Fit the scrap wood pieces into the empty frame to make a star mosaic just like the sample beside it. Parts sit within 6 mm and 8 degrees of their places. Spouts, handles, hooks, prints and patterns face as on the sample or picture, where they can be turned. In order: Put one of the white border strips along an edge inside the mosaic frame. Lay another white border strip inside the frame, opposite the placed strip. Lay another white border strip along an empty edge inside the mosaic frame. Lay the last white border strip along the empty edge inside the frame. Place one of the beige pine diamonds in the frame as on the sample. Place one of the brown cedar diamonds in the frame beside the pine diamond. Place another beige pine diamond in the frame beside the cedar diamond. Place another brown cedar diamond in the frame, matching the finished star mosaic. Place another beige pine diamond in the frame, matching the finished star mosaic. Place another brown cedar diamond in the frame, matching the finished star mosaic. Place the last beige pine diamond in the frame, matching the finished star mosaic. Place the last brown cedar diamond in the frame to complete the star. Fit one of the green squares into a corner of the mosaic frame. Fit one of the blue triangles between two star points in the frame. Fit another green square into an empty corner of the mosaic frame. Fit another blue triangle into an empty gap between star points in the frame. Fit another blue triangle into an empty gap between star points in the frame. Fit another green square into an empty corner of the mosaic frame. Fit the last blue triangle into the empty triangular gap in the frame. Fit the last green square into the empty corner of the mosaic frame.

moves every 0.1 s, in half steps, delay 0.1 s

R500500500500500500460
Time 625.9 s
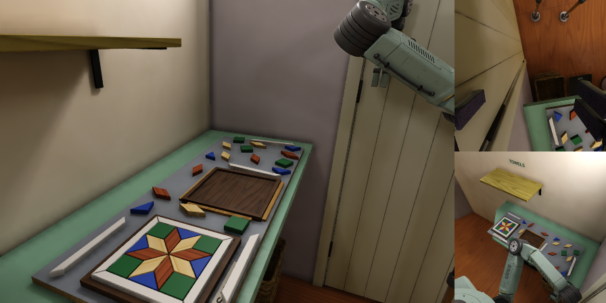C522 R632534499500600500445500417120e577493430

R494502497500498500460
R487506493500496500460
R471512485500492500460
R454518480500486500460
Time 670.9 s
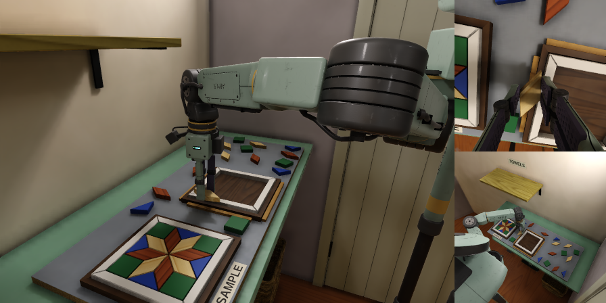C522 R489584403500600499525501597030e536512327

R589506556502518498500
R576506549502516498500
R564508542500514498500
R546506528500510498500
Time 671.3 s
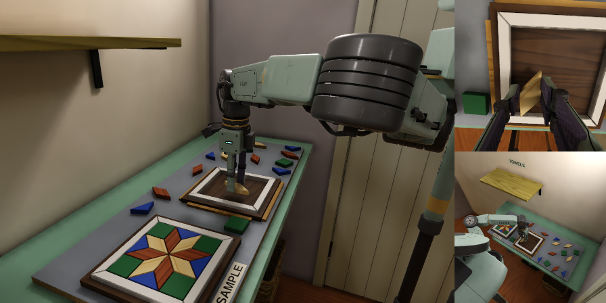C522 R506585414499600500537501593030e534511329

R529504517
R511502507
hold
R500500500500502500500
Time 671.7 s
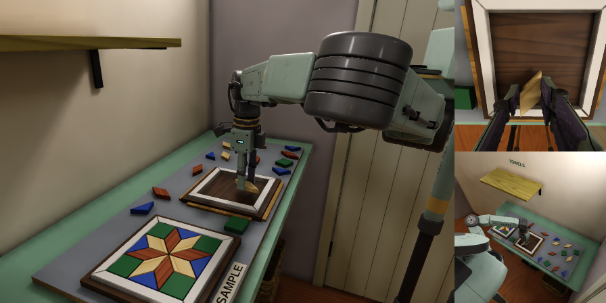C522 R510586417500600500539500592030e533511330

hold
R500500500500500500500
R498502500
R498506500
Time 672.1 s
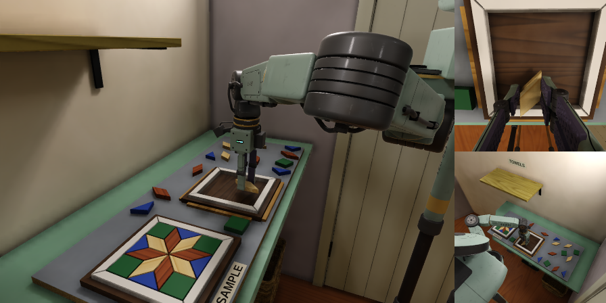C522 R510586417500600500539500592030e533511330

R498512502500498500500
R498518502
R500520502
R500518500
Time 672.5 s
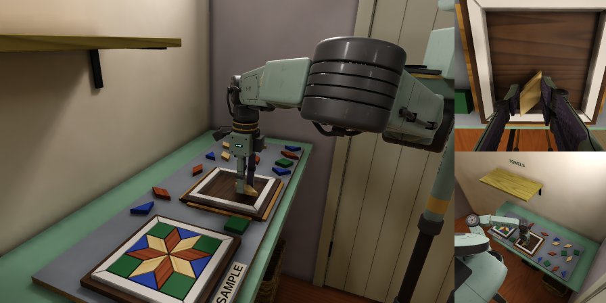C522 R510590417500600500538500592030e532513331

R500516500
R500510500
hold
hold
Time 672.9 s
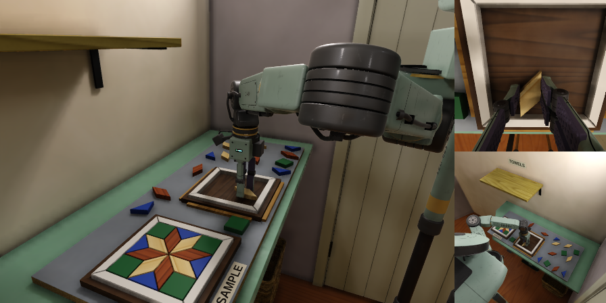C522 R510592417500600500538500592030e532514331

R500502500500500500510
R500502500500500500507
hold
hold
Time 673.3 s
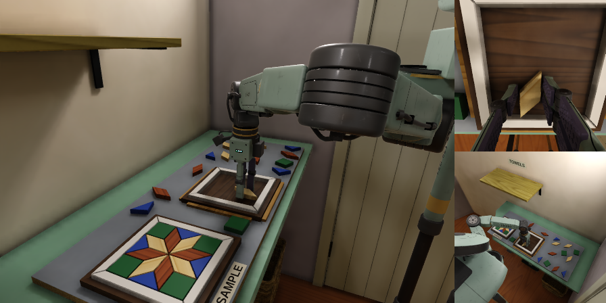C522 R510592417500600500538500592038e532514331

hold
hold
R500488500
R498474500
R488464499
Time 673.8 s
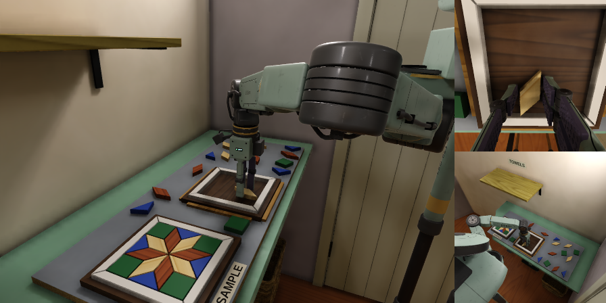C522 R510590417500600500538500592038e532513331

R474462500500500500503
R454472500500498500500
R434486500
R416496500500496500500
